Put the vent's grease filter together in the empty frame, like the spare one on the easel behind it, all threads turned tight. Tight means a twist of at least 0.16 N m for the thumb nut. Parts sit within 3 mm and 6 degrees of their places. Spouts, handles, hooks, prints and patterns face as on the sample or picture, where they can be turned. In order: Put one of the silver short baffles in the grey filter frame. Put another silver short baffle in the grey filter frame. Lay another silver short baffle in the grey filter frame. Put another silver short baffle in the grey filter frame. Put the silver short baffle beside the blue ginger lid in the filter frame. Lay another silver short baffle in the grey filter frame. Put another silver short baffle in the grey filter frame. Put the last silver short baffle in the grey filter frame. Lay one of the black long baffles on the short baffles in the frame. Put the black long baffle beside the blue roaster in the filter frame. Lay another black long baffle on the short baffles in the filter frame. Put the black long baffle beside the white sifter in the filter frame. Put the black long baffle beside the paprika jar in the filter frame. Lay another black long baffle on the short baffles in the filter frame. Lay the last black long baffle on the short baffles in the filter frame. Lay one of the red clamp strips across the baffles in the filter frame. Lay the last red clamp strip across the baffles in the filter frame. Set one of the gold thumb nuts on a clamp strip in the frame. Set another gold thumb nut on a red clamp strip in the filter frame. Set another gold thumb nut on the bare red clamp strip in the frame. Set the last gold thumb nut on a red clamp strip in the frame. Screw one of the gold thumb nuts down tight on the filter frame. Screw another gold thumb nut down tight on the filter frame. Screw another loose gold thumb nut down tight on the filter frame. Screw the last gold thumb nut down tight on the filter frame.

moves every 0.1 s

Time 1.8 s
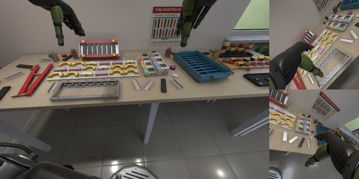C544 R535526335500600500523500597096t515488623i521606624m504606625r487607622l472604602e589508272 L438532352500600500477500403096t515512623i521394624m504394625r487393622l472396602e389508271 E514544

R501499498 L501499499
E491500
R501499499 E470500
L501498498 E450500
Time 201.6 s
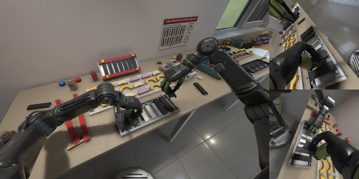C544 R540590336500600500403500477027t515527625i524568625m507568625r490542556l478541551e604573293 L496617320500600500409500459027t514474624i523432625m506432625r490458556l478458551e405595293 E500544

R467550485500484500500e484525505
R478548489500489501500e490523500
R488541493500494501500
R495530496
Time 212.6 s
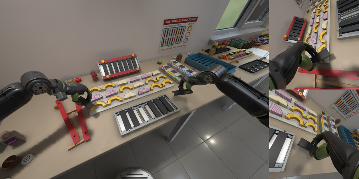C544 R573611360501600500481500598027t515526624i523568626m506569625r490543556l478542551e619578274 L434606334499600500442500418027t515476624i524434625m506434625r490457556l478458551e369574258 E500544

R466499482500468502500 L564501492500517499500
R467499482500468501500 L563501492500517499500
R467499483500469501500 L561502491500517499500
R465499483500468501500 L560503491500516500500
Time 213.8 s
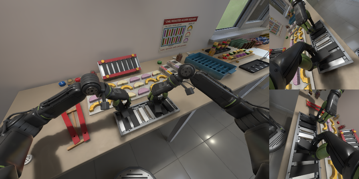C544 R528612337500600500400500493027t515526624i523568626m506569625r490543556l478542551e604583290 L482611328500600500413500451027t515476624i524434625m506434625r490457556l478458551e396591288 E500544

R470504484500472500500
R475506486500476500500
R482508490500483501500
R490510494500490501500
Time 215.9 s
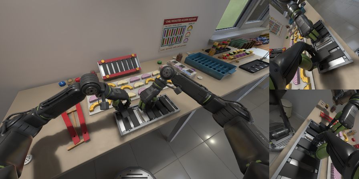C544 R517618332502600494408500461027t516526625i523568626m506568625r490543556l478542551e590587299 L481611328500600500413500451027t515476624i524434625m506434625r490457556l478458551e396591288 E500544

R499503499
R499502500
R500505500502500501500
R501508498504500502500
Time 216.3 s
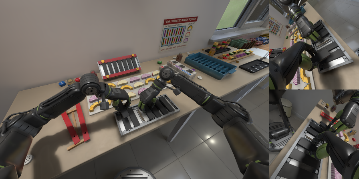C544 R516621332502600495408499460027t516526625i523568626m506568625r490543556l478542551e589588298 L481611328500600500413500451027t515476624i524434625m506434625r490457556l478458551e396591288 E500544

R501507497504500502500
R501505498503500501500
hold
hold
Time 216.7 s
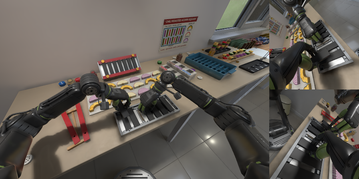C544 R516623332500600499408500461027t516526625i523568626m506568625r490543556l478542551e591589296 L481611328500600500413500451027t515476624i524434625m506434625r490457556l478458551e396591288 E500544

R499500498t501511497i500494498m500496499
Rt500504500i500498500m500499500
R499498498t500499500i500501500m500501500 Lt502484496i499506499m500508498
R499495499t500497500i499503500m500503500
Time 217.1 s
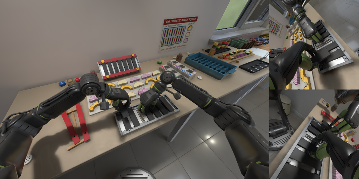C544 R516623332500600499408500461029t515525625i524569626m506569625r490543556l478542551e591589296 L481611328500600500413500451027t515476624i524434625m506434626r490457556l478458551e396591288 E500544

R500486499500501500500t500497500i500504500m500504500
R505475499500503500500t500501500i500501500m500501500
R522470498500510500500t500492500i500508500m500508500r500498504l501498502
R540472498500518500500t500486499i500513499m500513500l500499503e538485479 L502498499
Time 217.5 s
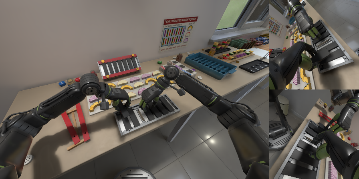C544 R520614332500600499406500467037t515522625i524573626m506574625r490542557l478541552e596586295 L481611328500600500413500451027t516475624i524433625m506434626r490457556l478458551e396591288 E500544

R554482498500525500500m500511500r500498507l500498505 L512494499500501501500
R559493497500528500500i500506500l500499504 L525492498500503501500
R561499497500528500500t500498500r500500504 L540495498500505500500
R561500498500528500500r500500502l501500502 L549501498500505500500
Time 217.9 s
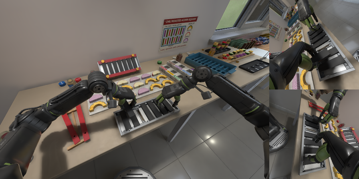C544 R545610331500600499400500507060t515509624i524585625m506584625r490541564l478540557e615580278 L491609328500600500411500455027t516475624i524433625m506434626r490457556l478458551e404591295 E500544

R560500498500529500500r500500502 L544509498500504500500
R559499497500528500500l500500502 L531516498500503500500
R557499497500527499500r500500501 L515518498500502500500
R553500498500526499500l500500501 L504515499
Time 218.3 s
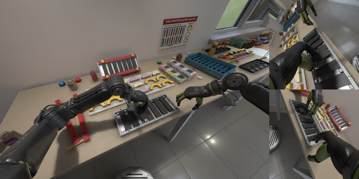C544 R571610331499600499412499548060t515509624i524585625m506584625r490541565l478539559e627571256 L505615327499600499409498459027t516475624i524433625m506434626r490457556l478458551e415594299 E500544

R544504498500522499500 L499508500
R535507498500517499500
R522510499500511500500
R511510499500505500500 Lt500485496m500508496
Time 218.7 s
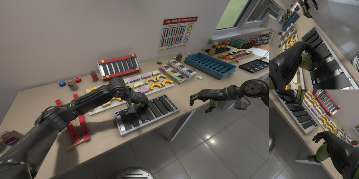C544 R587613331499600500428499570060t515509624i524585625m506584625r490541566l478539559e631563245 L506617328499600499409499459027t516475624i524433625m506434626r490457556l478458551e416595299 E500544

R504506499 L499499499
hold
hold
hold
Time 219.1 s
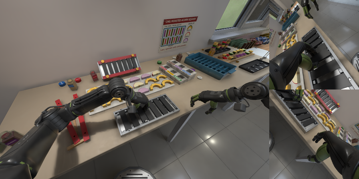C544 R588615331499600500429500570060t515509624i524585625m506584625r490541566l478539559e631563245 L506617328499600499409499459027t515475624i524433625m507434625r490457556l478458551e415595298 E500544

hold
hold
R498498499
hold
hold
R498499499
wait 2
Rt500498500i499503500m499495499
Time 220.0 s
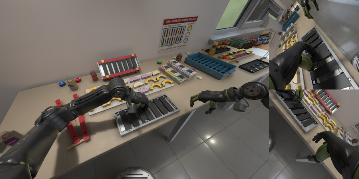C544 R588615331499600500429500570060t515509624i524585625m506584625r490541566l478539559e631563245 L506617328499600499409499459027t515475624i524433625m507434625r490457556l478458551e415595298 E500544

Rt500491501i497510501m499479490
Rt500484500i494516500m499466472
Rt500482499i493516498m500469458
Rt500488498m501482467
